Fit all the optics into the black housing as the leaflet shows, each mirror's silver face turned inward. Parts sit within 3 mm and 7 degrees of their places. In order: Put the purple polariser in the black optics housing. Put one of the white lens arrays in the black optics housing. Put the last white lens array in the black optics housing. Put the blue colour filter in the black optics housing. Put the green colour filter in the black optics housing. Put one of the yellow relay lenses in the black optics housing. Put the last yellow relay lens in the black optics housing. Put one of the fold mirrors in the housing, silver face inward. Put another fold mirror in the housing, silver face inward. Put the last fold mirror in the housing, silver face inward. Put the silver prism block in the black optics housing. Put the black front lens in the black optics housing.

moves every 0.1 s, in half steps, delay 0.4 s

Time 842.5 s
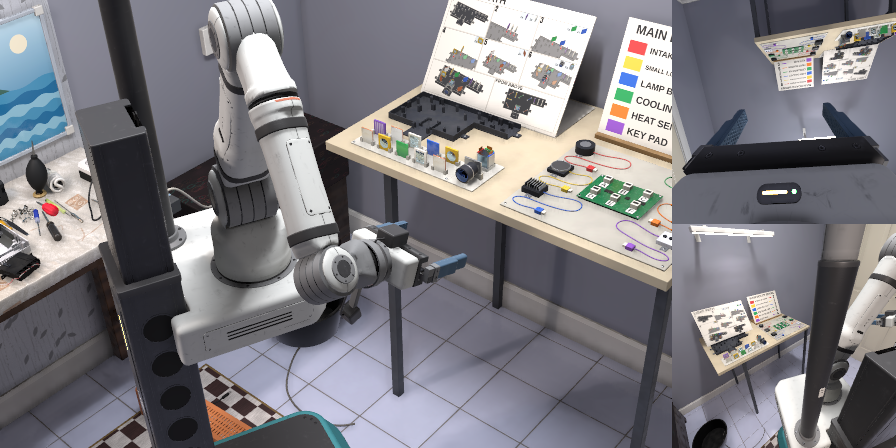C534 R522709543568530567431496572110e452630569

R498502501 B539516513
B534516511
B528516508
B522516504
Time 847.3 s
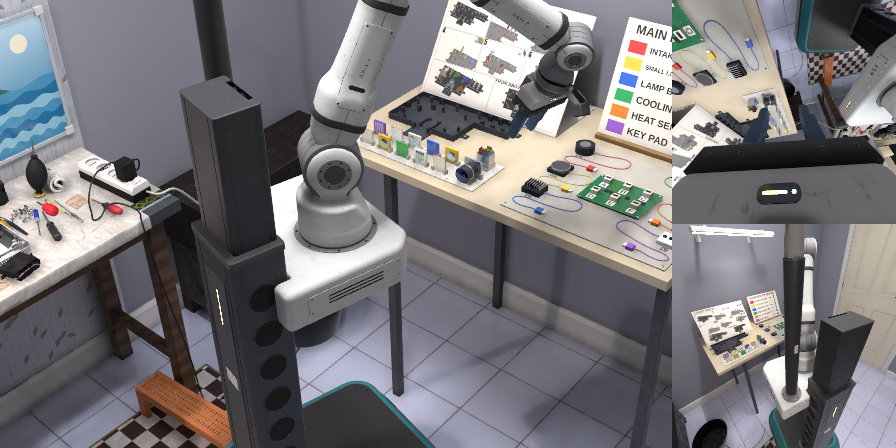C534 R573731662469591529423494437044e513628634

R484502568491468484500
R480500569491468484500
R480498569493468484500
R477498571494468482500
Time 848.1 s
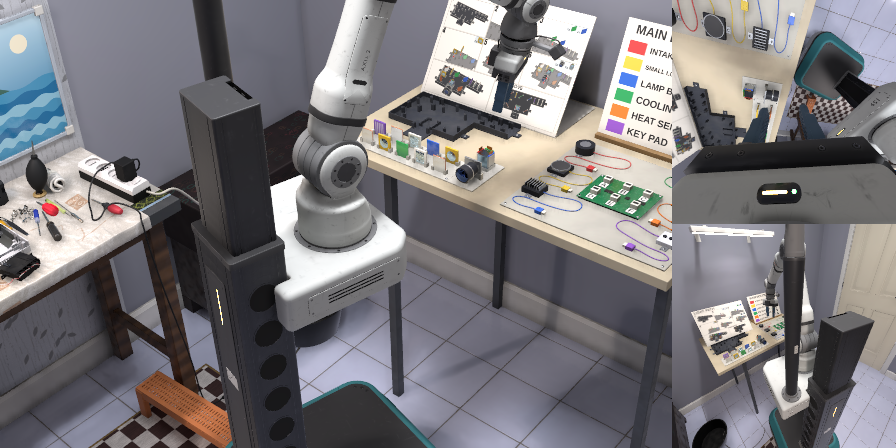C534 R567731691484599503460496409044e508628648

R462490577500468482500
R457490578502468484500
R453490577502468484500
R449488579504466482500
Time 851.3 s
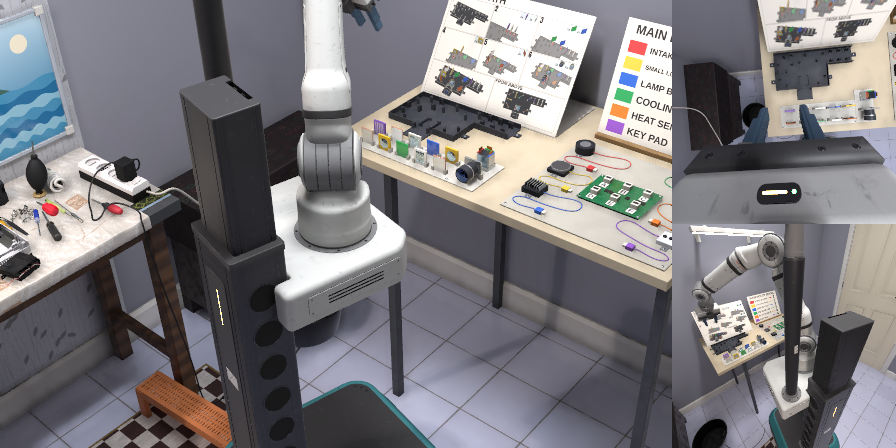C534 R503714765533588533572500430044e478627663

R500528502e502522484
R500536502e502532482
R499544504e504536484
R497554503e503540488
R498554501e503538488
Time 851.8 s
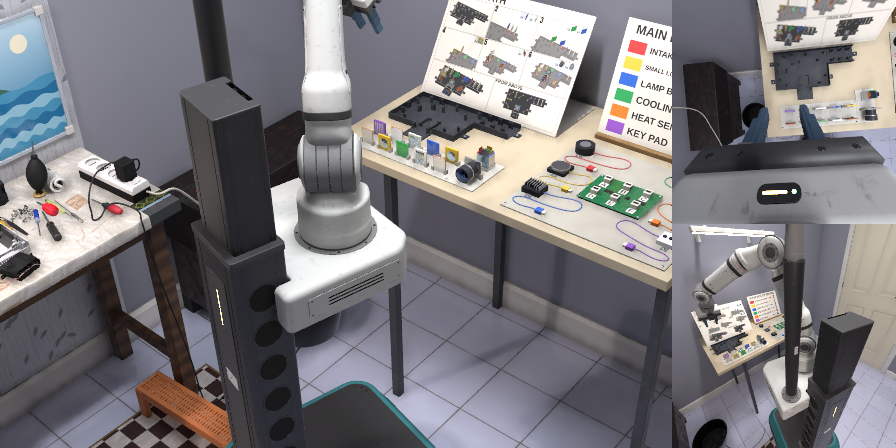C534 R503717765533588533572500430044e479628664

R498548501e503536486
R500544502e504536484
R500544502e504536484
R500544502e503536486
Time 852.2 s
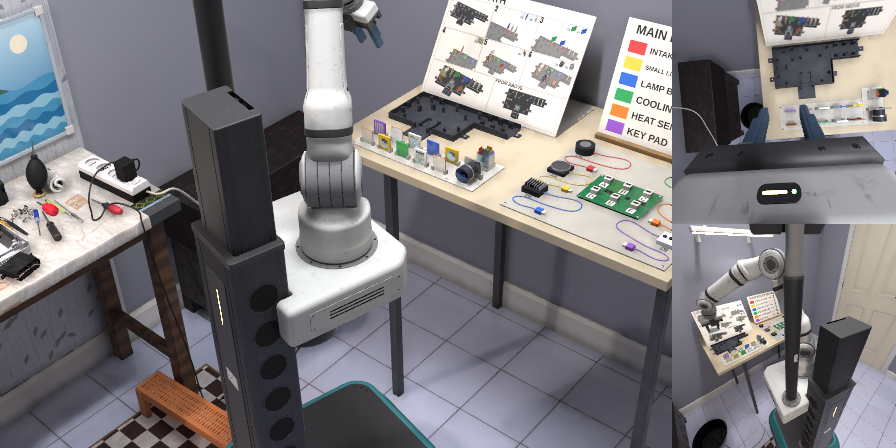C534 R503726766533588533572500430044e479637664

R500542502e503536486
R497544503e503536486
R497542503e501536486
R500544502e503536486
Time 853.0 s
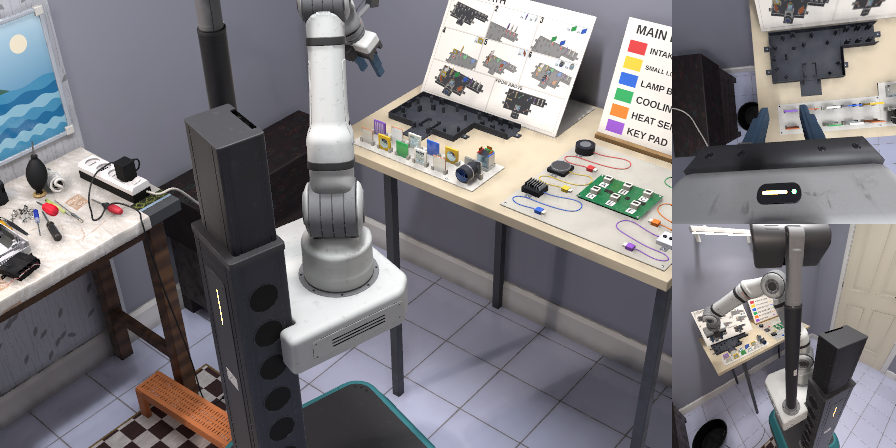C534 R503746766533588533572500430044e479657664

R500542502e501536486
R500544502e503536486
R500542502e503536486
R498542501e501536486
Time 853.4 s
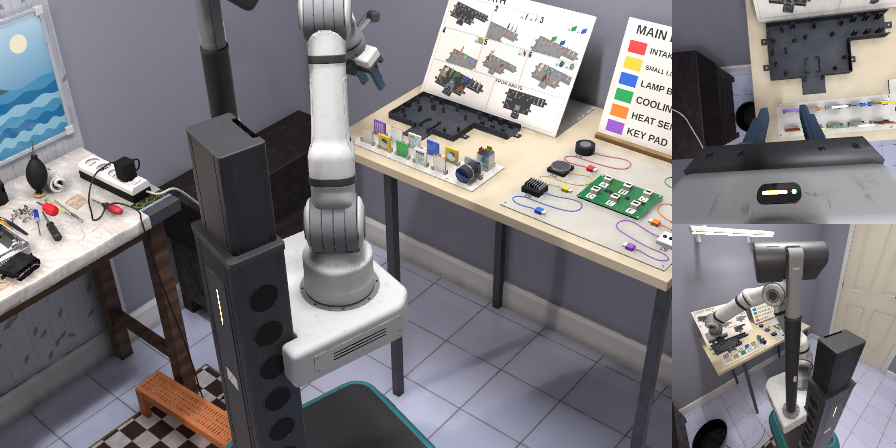C534 R503754765533588533572500430044e479664664

R498544501e501536486
R500542502e501536486
R500534502e502536482
R500522502e502526482
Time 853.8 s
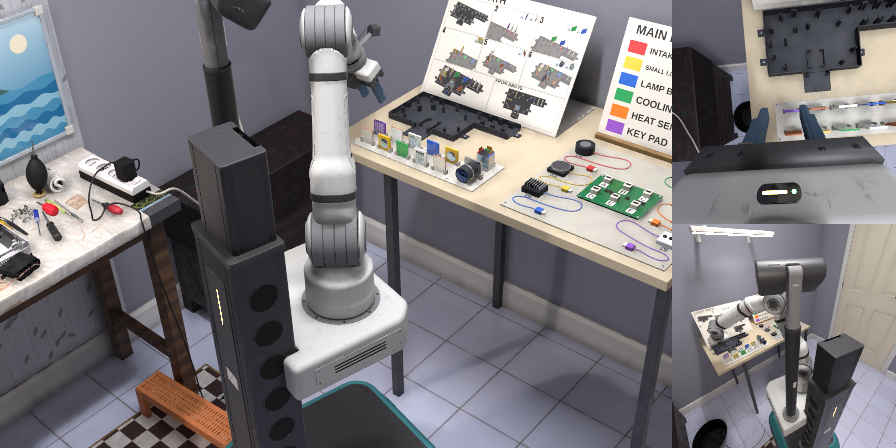C534 R503762766533588533572500430044e479673664

hold
hold
hold
hold
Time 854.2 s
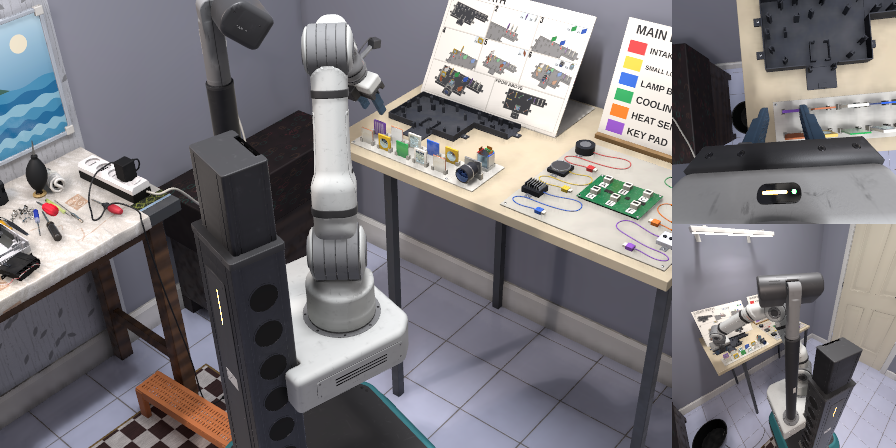C534 R503770765533588533572500430044e479682663

hold
R507512497
R512518494500498502500
R514526493
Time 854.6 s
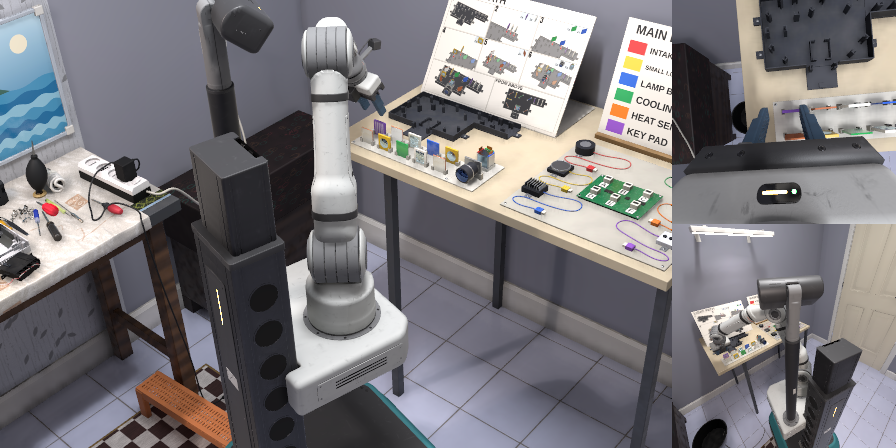C534 R503770766533588533572500430044e479683663

R512530494
R507530497
R502524500502500500500
R500522502
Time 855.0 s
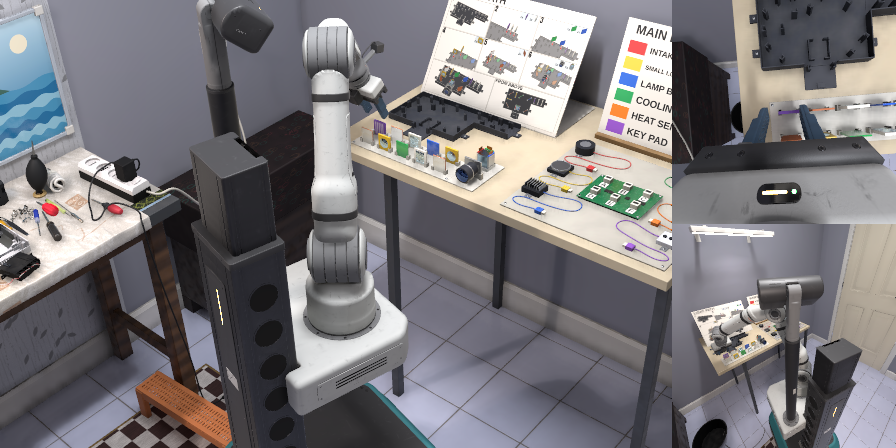C534 R505772765532589534572500431044e479683663

R500522502
R500520502
R498514501
R498508501
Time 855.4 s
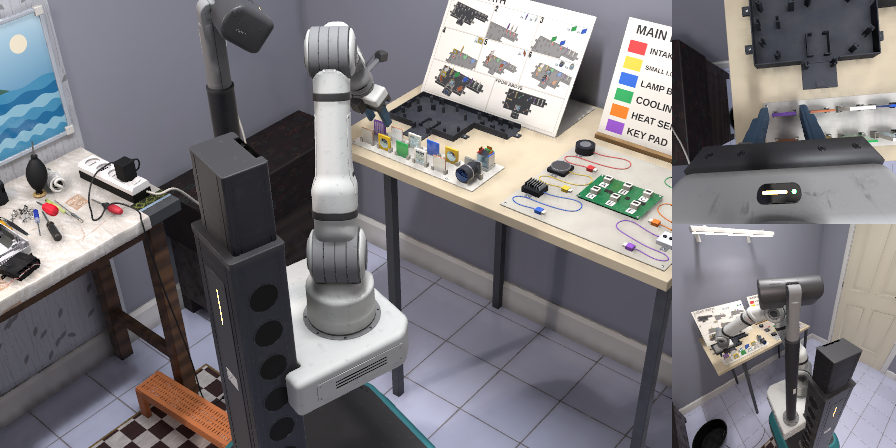C534 R506778764532588534572501431044e480684664

R500504502500500500486
hold
hold
hold
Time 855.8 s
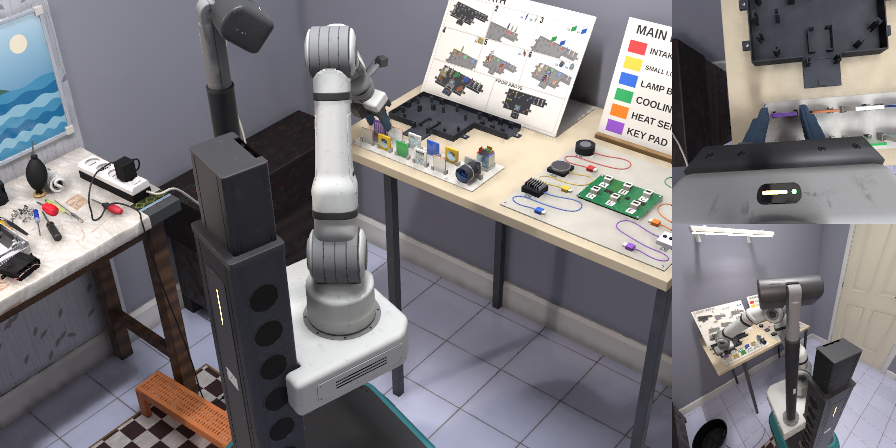C534 R506780764532588534572501431044e480684665

hold
hold
hold
R498496501
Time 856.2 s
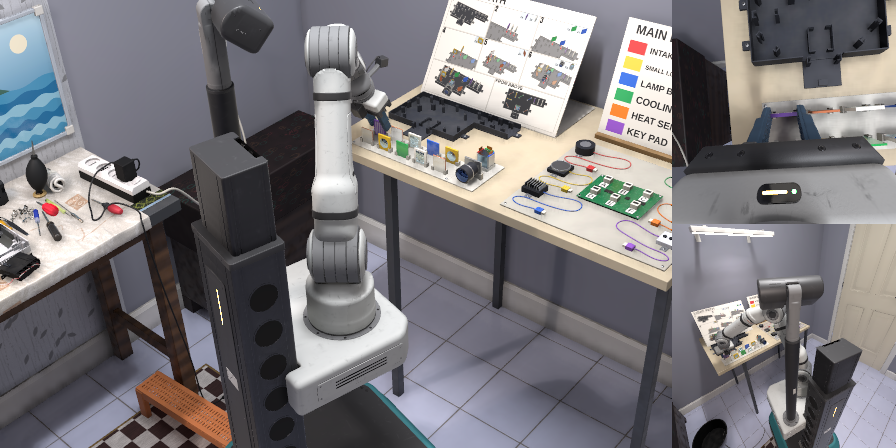C534 R506780764531588535572501431035e480684665

R498486501
R500468502
R503456503498496500500
R518462502498486500500
R536478504500476500500
R556494507500462500500
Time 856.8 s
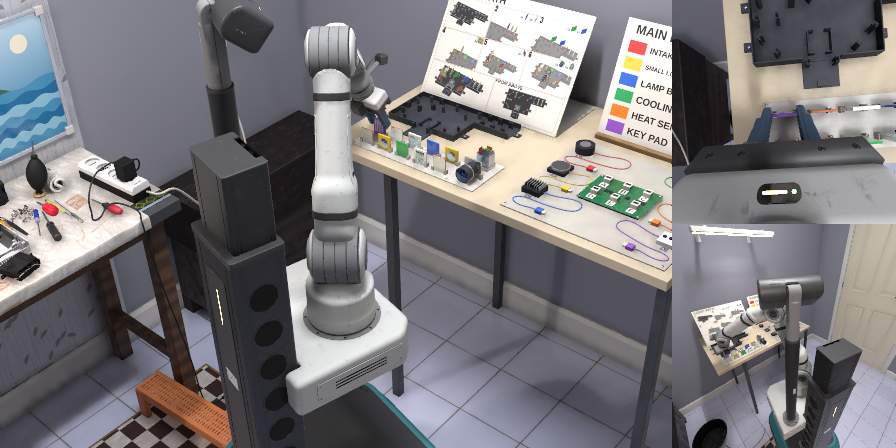C534 R506778764531588535572501431035e480684665

R570500508500452500500
R578502510500448500500
R578504510500446500500
R580504510500444498500
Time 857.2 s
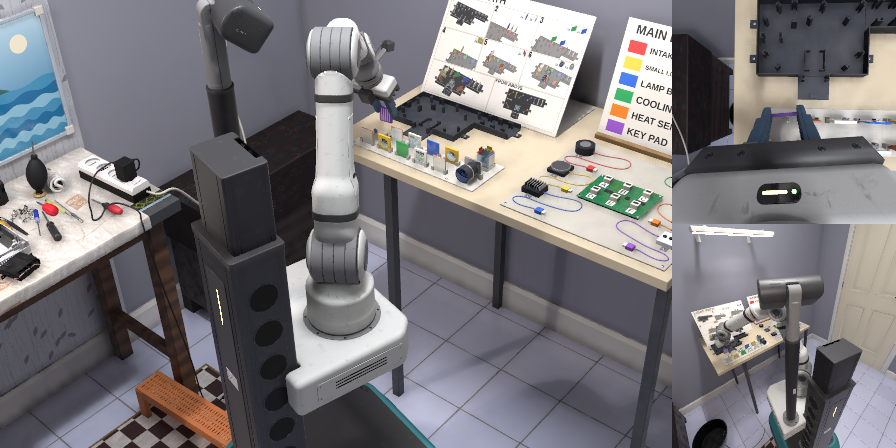C534 R512771764527589538581501441035e481683661

R586502510500440498500
R590502511500436498500
R594504511500434500500
R594504509502434500500
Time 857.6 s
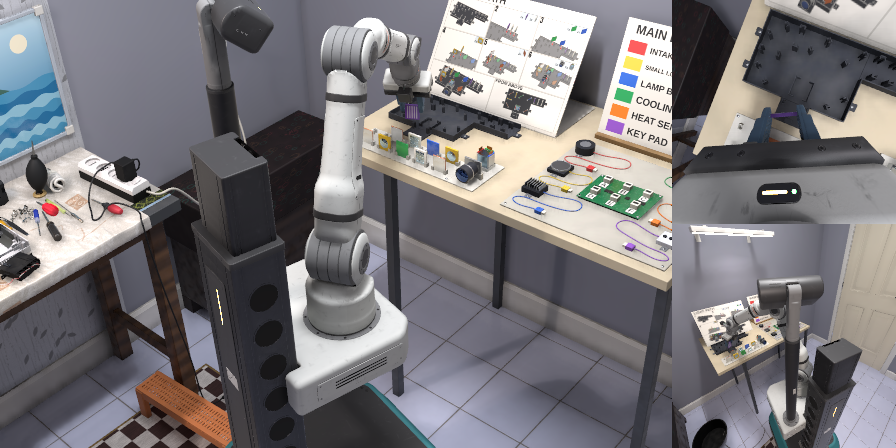C534 R529771765510589545597501476035e489683661

R596506510502434499500
R594510511500434498500
R584522509500440498500
R570528508500452500500
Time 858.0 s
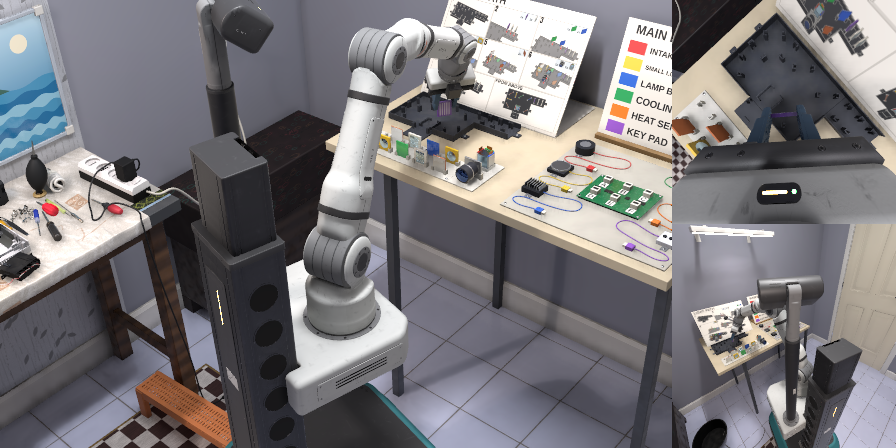C534 R551770767486588544596501529035e507692671

R544522506500470500500
R520516503500484500500
R506508501
hold
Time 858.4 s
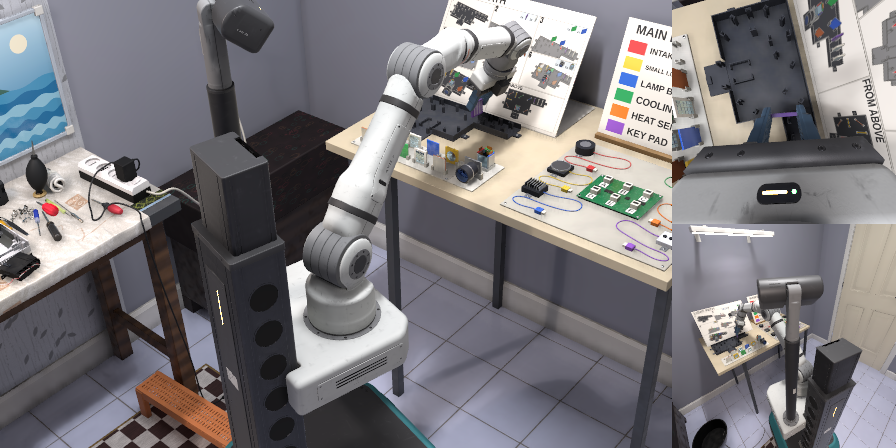C534 R568773768470588536577500564035e522704680

hold
hold
hold
hold
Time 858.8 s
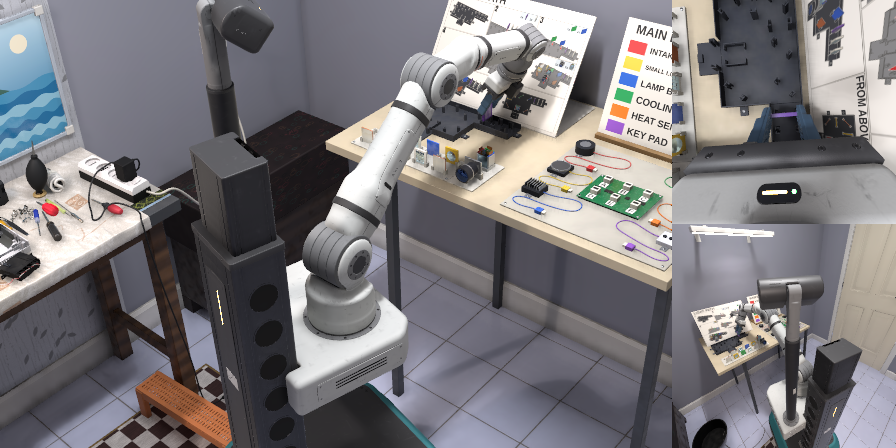C534 R573775769466588533569500572035e529712685

R498502501
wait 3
R499500504
R498500508499498498500
R498504508
R497510505
R500514502
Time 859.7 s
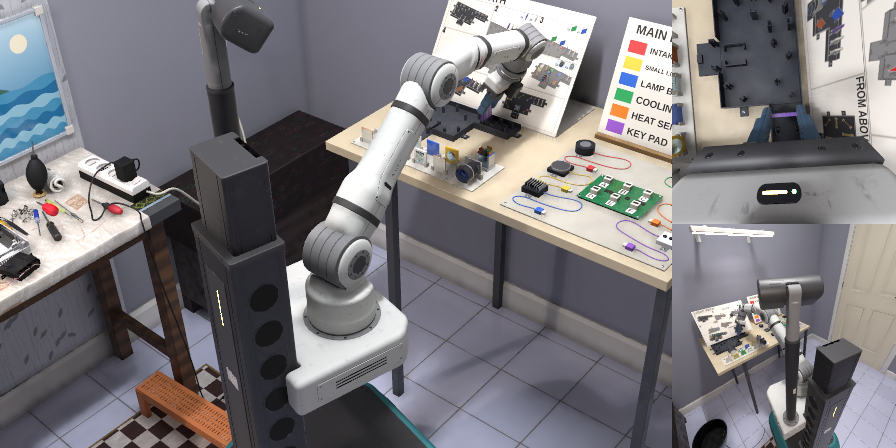C534 R572775769466588533569500572035e529712685

R500514502
R500514502
R498514501
R498514501
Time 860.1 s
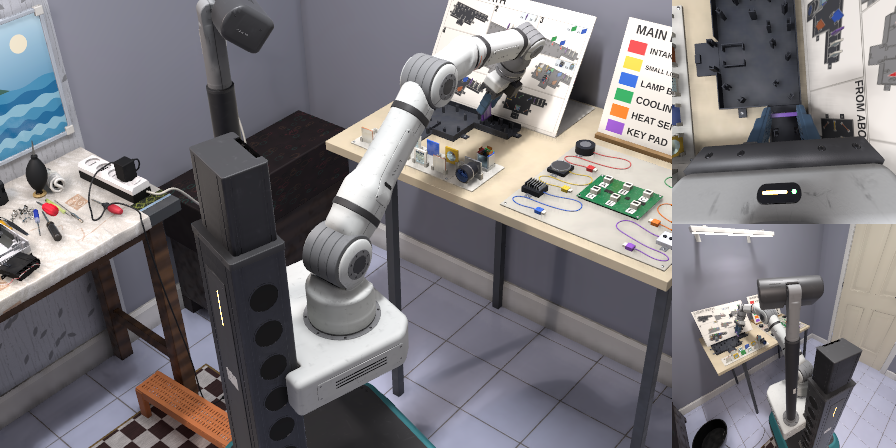C534 R572776770467589532569500573035e528712686

R500512502
R500512502
R498510501
hold
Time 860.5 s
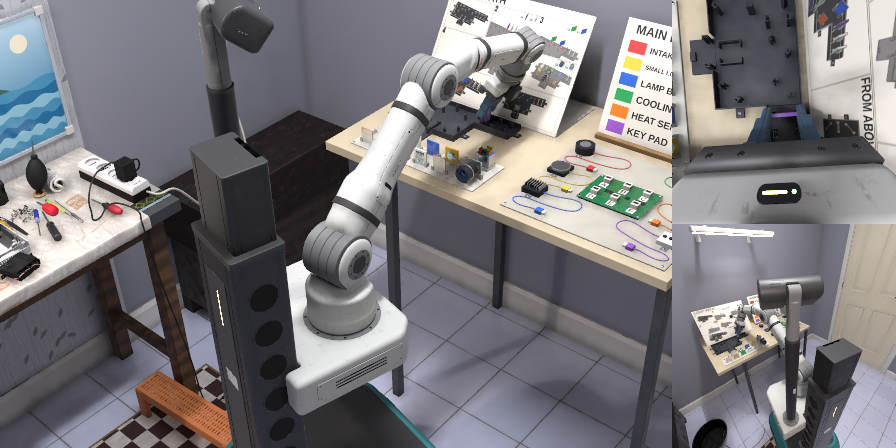C534 R572779770467589532569500573035e529713686

hold
R498504501500500500510
R498504501500500500509
hold
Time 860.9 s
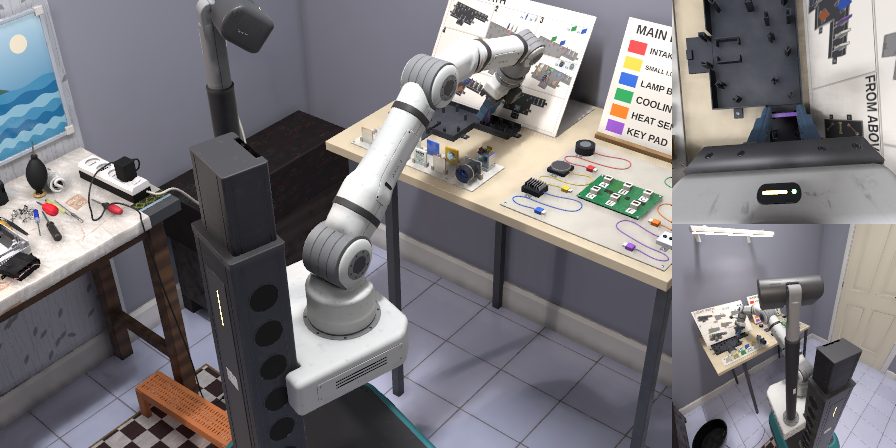C534 R572780770467589532569499573035e529713686

R500502502
R500500502
R500494502
R500484500
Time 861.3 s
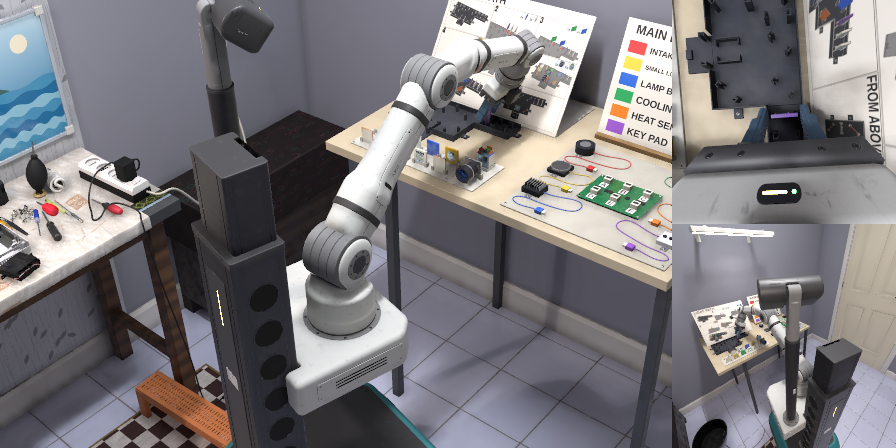C534 R572780770467589532569499572044e529713686

R500466500
R496456499500504500500
R485464494500514500500
R474478488498524500500
R458490478498540500500
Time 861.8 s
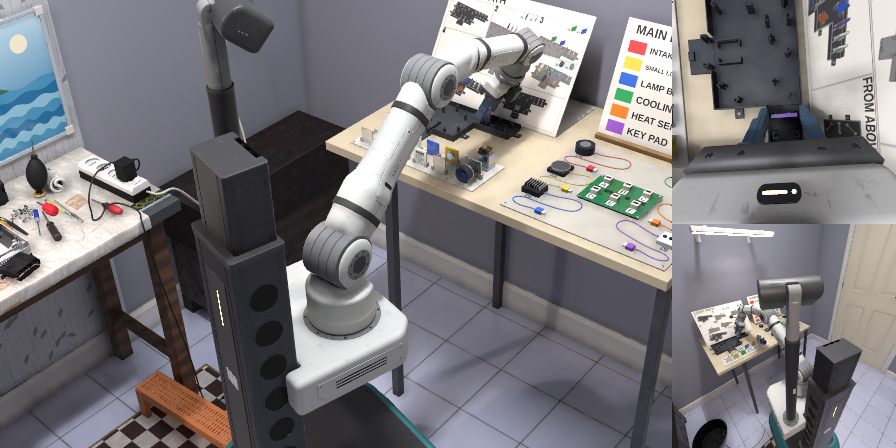C534 R572778770467589532569499573044e529713686

R445498473500552500500
R438500467500558500500
R438502465498562500500
R436502465498562500500
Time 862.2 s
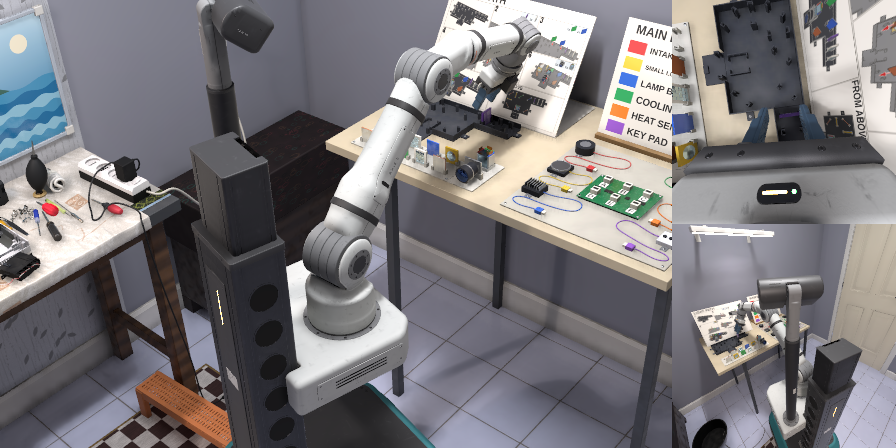C534 R569770768472589536578500562044e521703679

R436500465498560500500
R438500465498560500500
R436502467498562501500
R436502467498562501500
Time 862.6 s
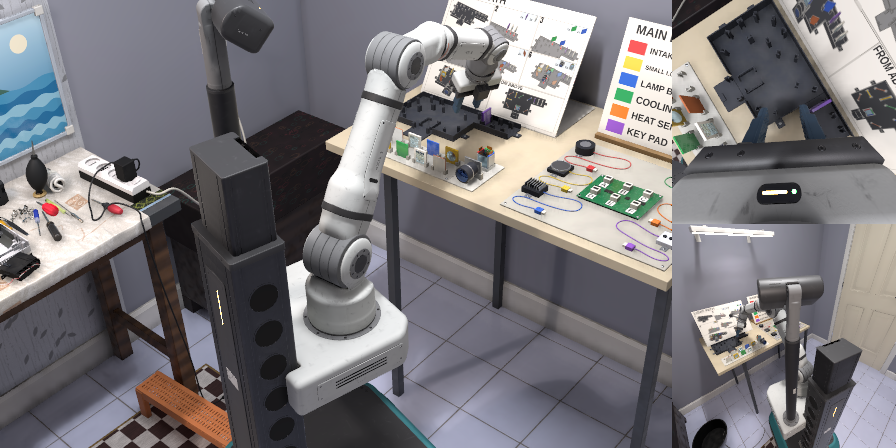C534 R557771762487589544596500528044e509691669

R438502467498562501500
R438502467498562501500
R443506470500556500500
R456516478500544500500
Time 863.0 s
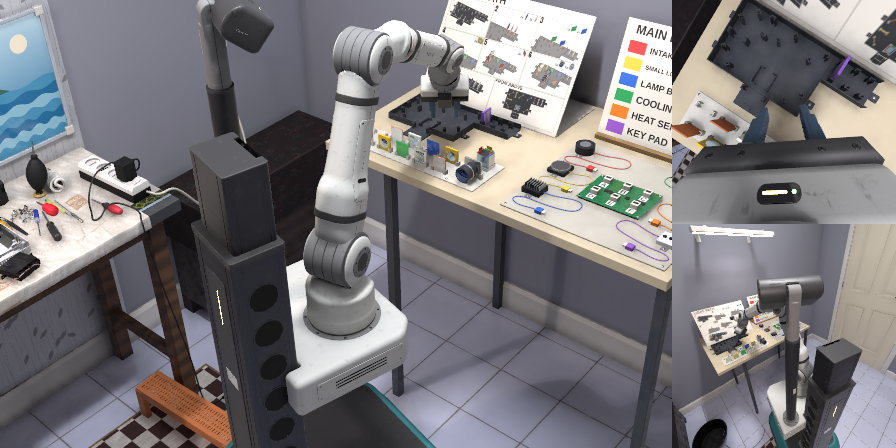C534 R543770754507589545599500483044e494683657

R471522485500530502500
R485520493498516501500
R492514498
R498510501500502500500
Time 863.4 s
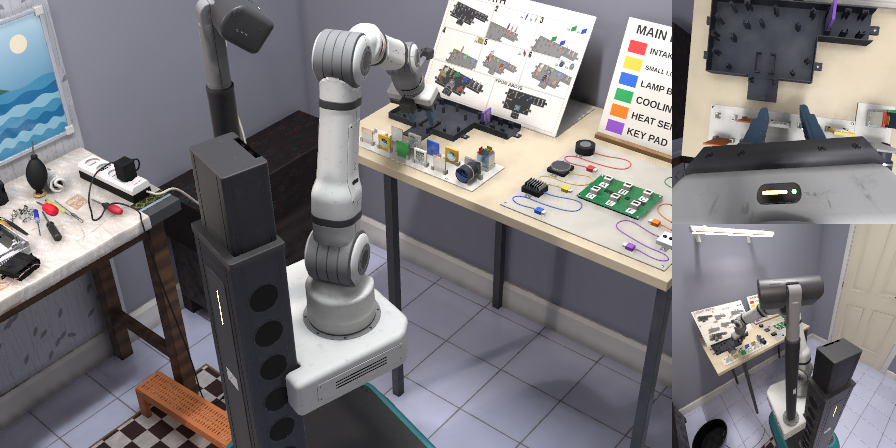C534 R530771747525589537582501442044e484680649

R500506502
hold
hold
R500512502
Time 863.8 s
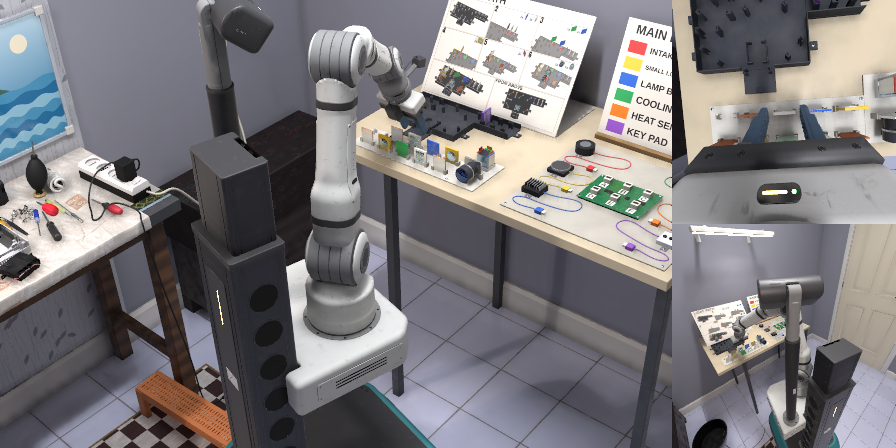C534 R526774744530590533573501431044e483680649

R500522502
R500528502
R500526502
R498520501
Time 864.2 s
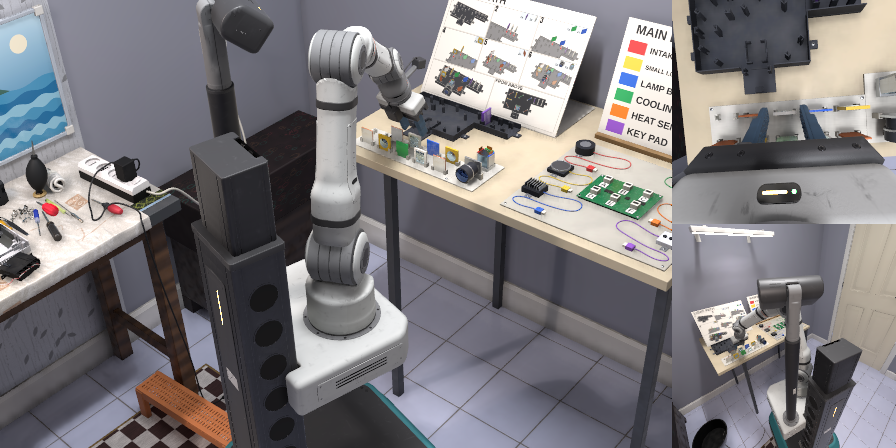C534 R526774744530590533572501431044e483680649

R498514501
hold
R500504502500500500486
hold
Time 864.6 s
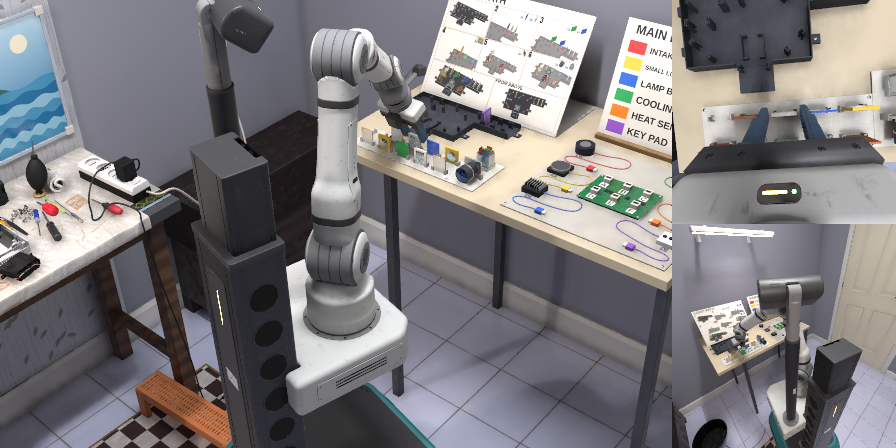C534 R527779745530590533572501431044e484680651

hold
hold
hold
R498496501
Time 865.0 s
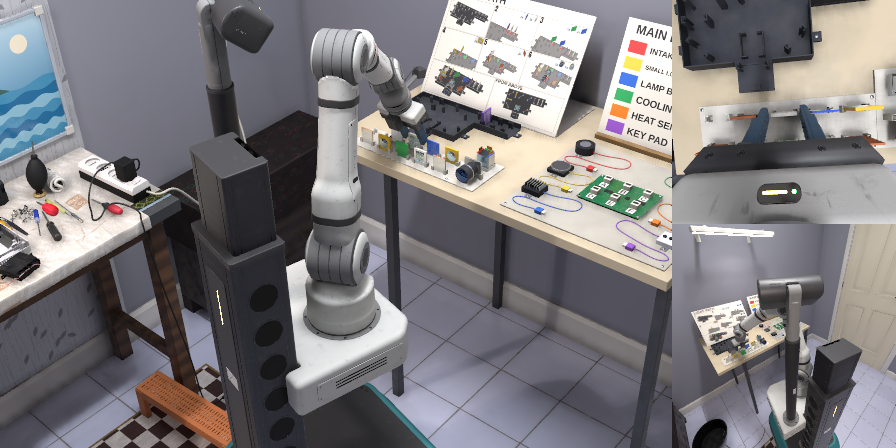C534 R527780745530590533572501431042e484680652

R498486501500500500494
R500464502
R503450505498498500500
R512452509498488500500
R525466514500474500500
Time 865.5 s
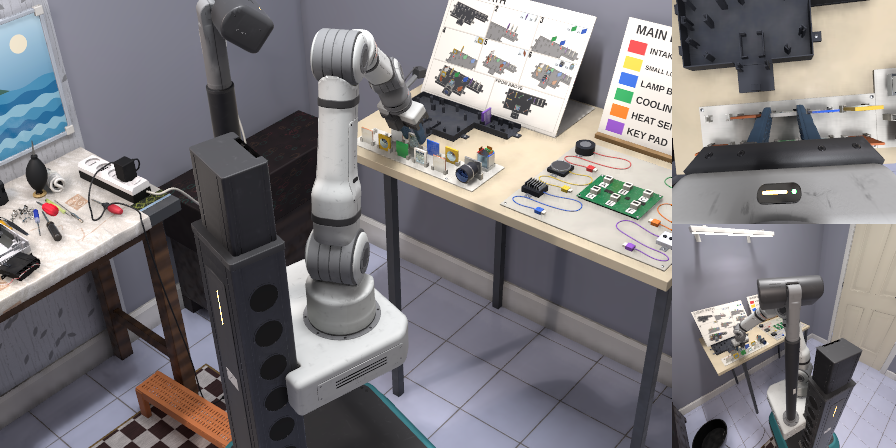C534 R527780745530590533572501431035e484680652

R546484521500460500500
R560496526500448500500
R567504530500440500500
R571502531500436500500
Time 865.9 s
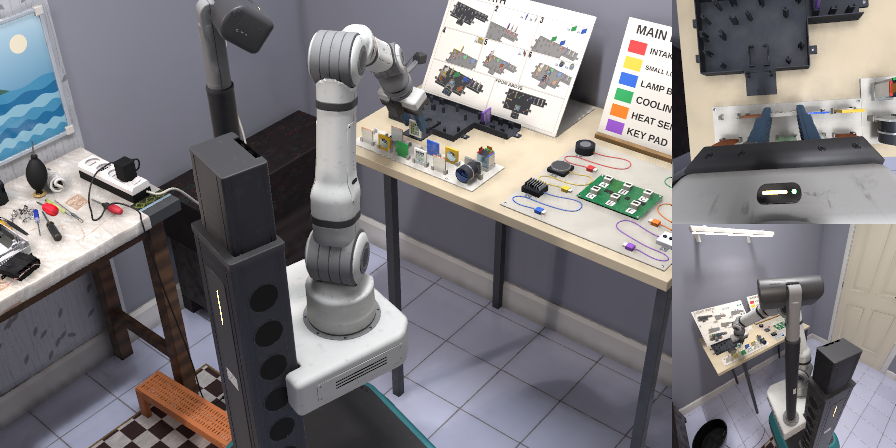C534 R528770745529590533575501434035e483679648

R573502531500434500500
R574504534500432498500
R572504533500432498500
R575504532500432498500
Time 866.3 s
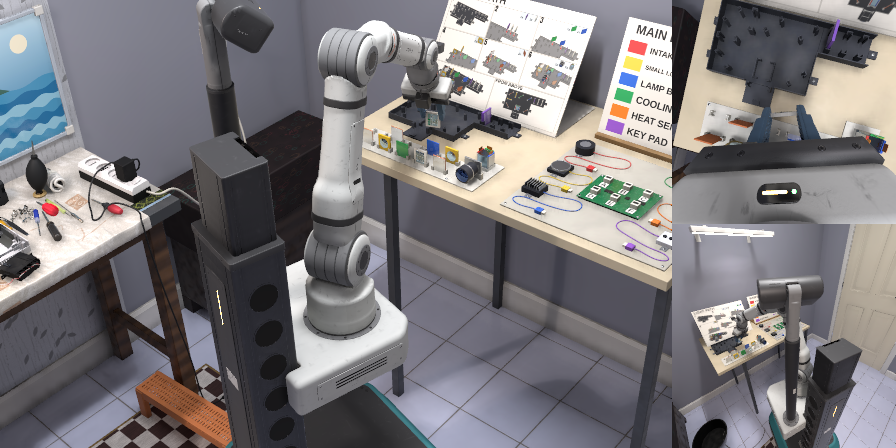C534 R540768750515590541594501465035e489681652

R575508532502434500500
R573514531502434500500
R567526530500440498500
R558534526500448498500
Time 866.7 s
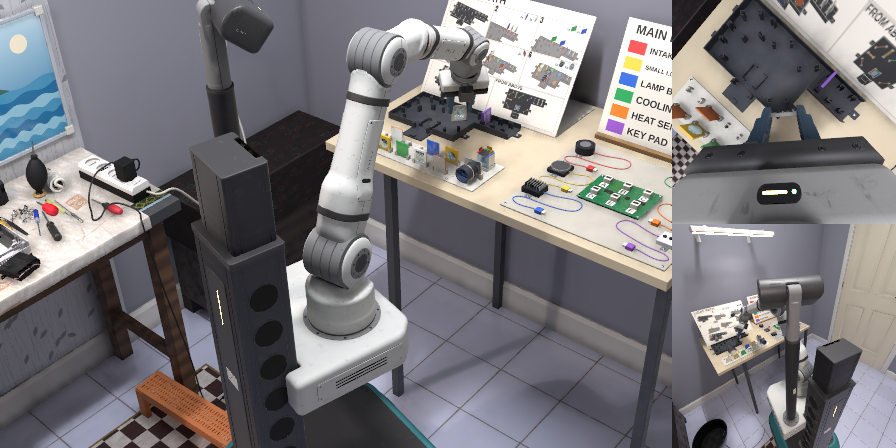C534 R558768757491590542598501520035e509690667

R539532517500464500500
R520524511500480500500
R507510504500492498500
hold
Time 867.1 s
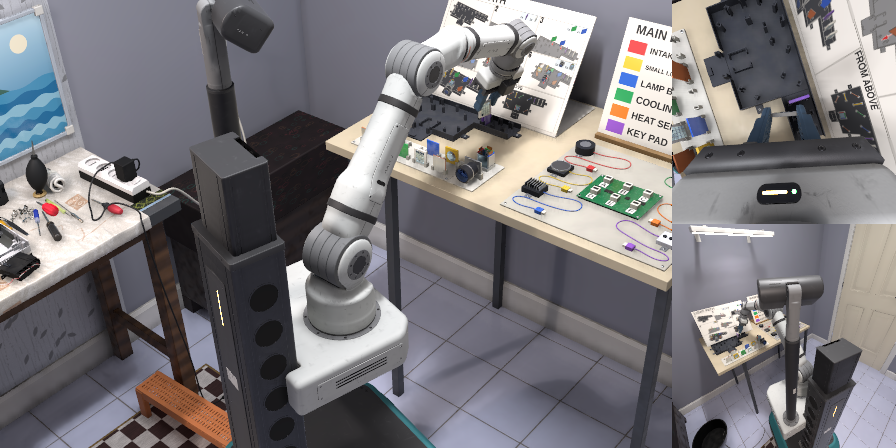C534 R572770762474590535581500558035e523703678

hold
hold
R498504501
R498506501
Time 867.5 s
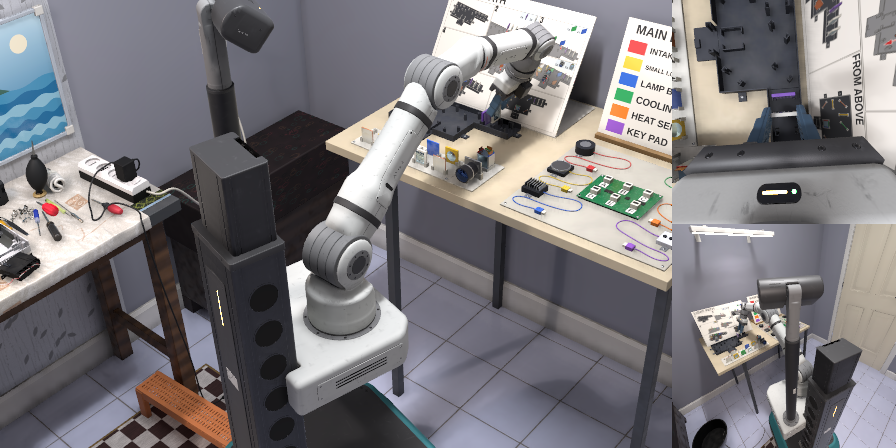C534 R578775765468590530569500572035e530712683

R500508502
R500510502
R500514502
R500514502
R497516503
